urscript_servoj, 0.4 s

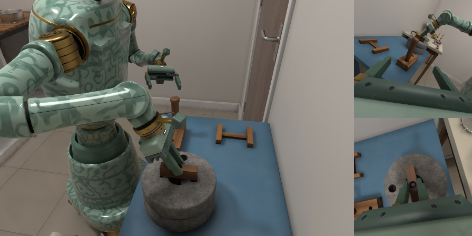R joints 112 90 -105 128 -134 73 22, 480 -402 136, 48 0 -88, 2 -100 0, 21. L joints -2 36 -29 144 66 -37 167, 339 25 129, 41 -90 -15, -89 -43 17, 110. Torso joints 214. Camera 575 -841 599, -17 80 -57, 98 20 -2
servoj([1.9611, 1.5754, -1.8342, 2.2262, -2.3338, 1.2811, 0.3774]) # right
rq_move(207) # right
servoj([-0.0427, 0.6361, -0.5031, 2.5115, 1.1480, -0.6476, 2.9156]) # left
rq_move(0) # left
set_torso([0.214])

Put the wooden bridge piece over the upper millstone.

servoj([1.9527, 1.5695, -1.8388, 2.2235, -2.3378, 1.2791, 0.3832]) # right
rq_move(254) # right
